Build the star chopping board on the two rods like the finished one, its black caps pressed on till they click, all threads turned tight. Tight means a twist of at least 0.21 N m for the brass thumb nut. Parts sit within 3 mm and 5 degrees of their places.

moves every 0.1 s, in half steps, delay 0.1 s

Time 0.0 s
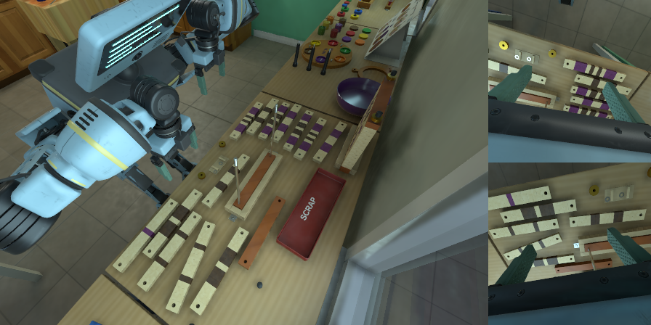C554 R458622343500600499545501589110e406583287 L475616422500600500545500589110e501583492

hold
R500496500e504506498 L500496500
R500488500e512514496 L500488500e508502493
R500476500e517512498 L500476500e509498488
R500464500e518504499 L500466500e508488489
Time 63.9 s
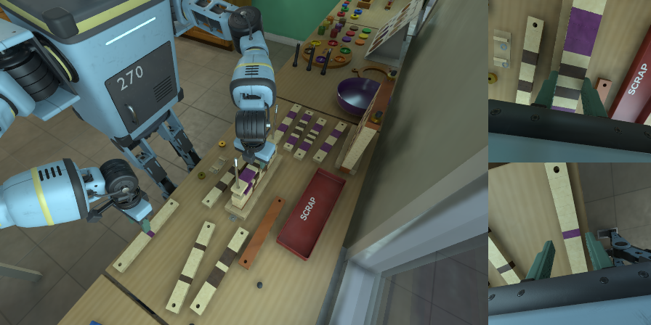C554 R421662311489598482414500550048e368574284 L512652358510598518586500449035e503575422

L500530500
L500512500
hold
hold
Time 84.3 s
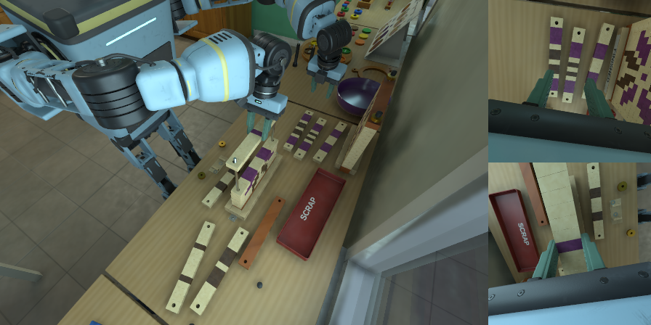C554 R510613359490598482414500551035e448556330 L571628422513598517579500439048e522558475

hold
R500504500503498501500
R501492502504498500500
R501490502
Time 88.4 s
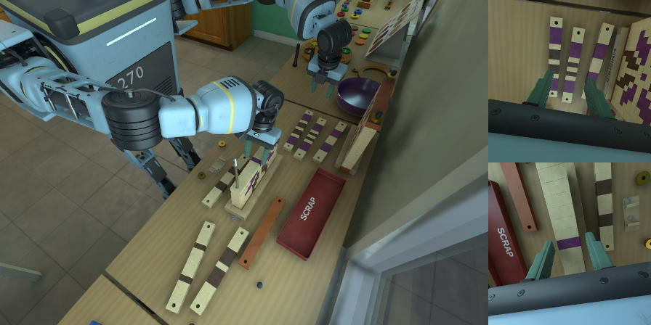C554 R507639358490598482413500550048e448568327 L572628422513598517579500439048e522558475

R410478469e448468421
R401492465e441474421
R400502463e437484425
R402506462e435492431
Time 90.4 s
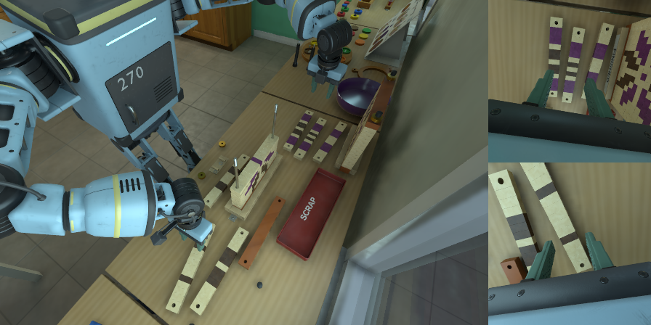C554 R463663299489598482414500551048e403573289 L572628422513598517579500439048e522558475

B501500500
B509499500
B524498500
B539497500
B548497500
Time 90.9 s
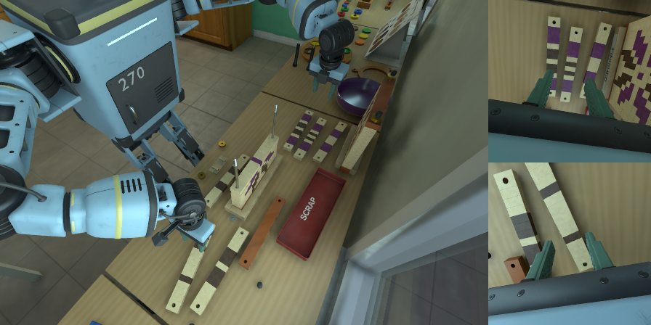C554 R468662296490598481414501551048e410573283 L576627419513598516579499439048e529558470

B546497500
B536498500
B520499500
hold
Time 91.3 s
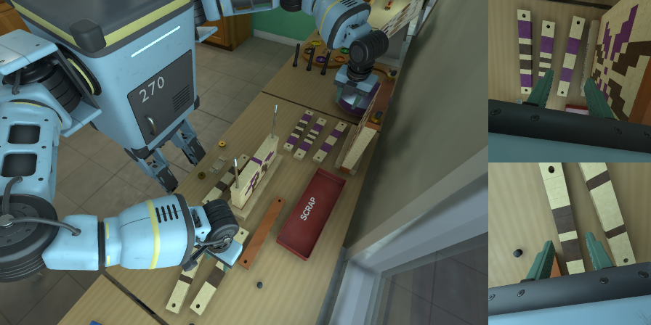C554 R484663284489598482414499551048e424573274 L593628407512598517579501439048e543558461

hold
hold
hold
hold
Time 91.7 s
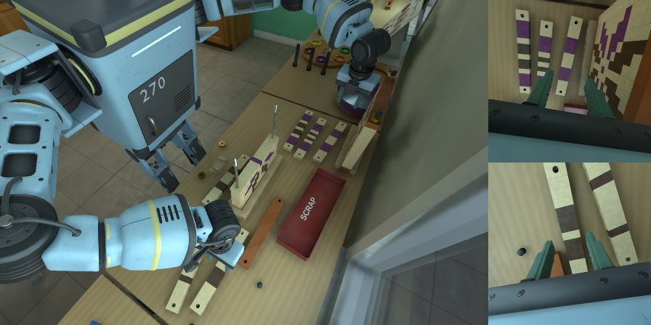C554 R483663285489598482414500551048e423573274 L592628408513598517579500439048e542558461

hold
hold
hold
L488516507
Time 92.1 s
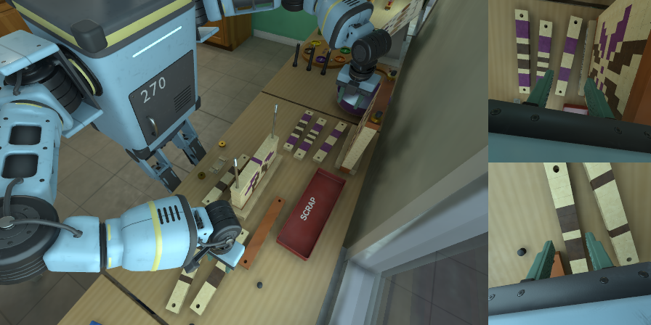C554 R484663285489598482414500551048e423573274 L592628408513598517579500439048e542558461

L475536513
L469560519
L469576519
L481592510e504536503
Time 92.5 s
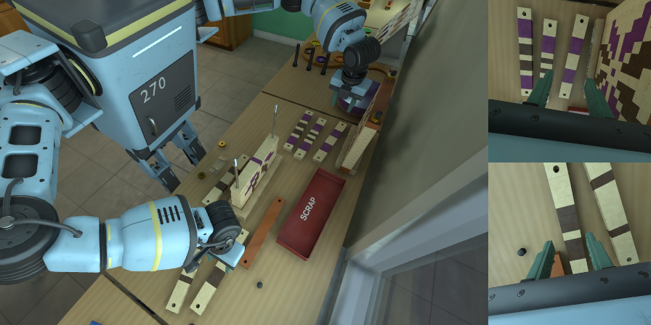C554 R484663285489598482414500551048e424573274 L587637411513598517579500439048e543563466

L502594499e503542480
L522586486e501550461
L533574477e499550448
L530554479
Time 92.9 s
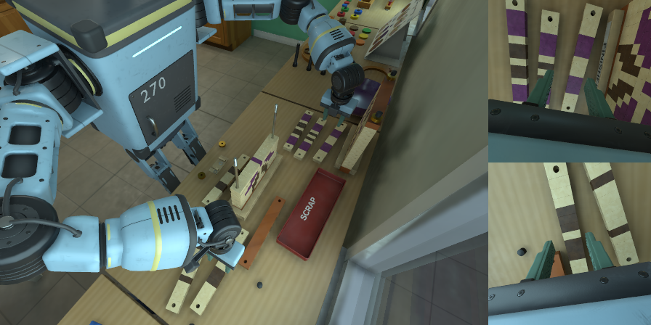C554 R484663285489598482414500551048e424573274 L589657410513598517579500439048e543573458

L520532487
L512510493499498498500
hold
hold
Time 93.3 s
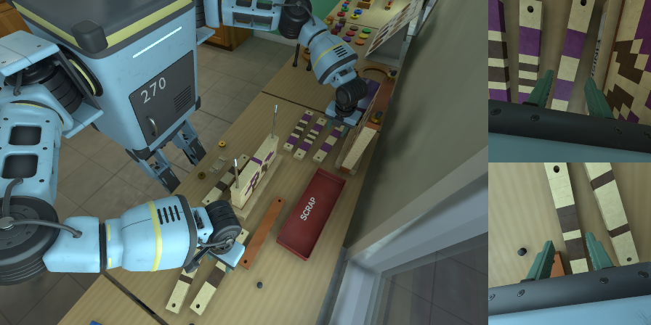C554 R484663285489598482414500551048e423573274 L592663407513598517580500439048e543577454

hold
L501518502
L502538504499502498500
L500554504
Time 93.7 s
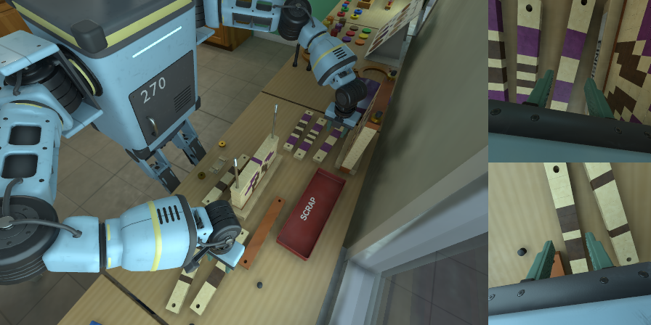C554 R484663285489598482414500551048e424573274 L592667408513598517579500439048e542579453

L503558505
L502548504
L500532500
L499524498
